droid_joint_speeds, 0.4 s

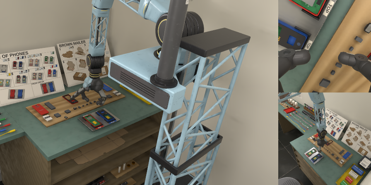R joints 8 75 -1 100 8 5 -41, 631 -81 66, 0 0 -100, 90 43 0, 48, tips 0 -37 158, 30 124 158, 0 34 160, -30 125 157. Torso joints 850. Camera -553 894 1022, 57 -67 -49, -70 -70 13

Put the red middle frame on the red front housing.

[-0.38, 0.10, -0.36, -0.42, 1.07, 0.43, 1.16, 0.69, 0.000, 0.000, 0.000, 0.000, 0.000, 0.000, 0.000, 0.000, 0.000, 0.000, 0.000, 0.000, -0.006]
